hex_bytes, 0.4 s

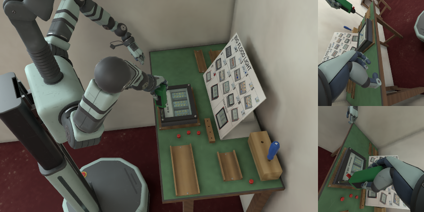R -70 858 779, 16 99 -2, 40 -5 92, 35, tips 8 12 104, 18 59 105, 3 60 105, -11 61 102. L -186 1015 1153, 19 98 7, -60 6 80, 20, tips 14 -17 90, 14 -62 91, 5 -37 62, -8 -34 56. Base. Camera 1869, -6 77 64, 100 8 0

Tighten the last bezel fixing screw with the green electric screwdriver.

800800800800800800BFD800800800800800800800800800800800800800800800800800800C17800800800800800800800800800800800800800800800
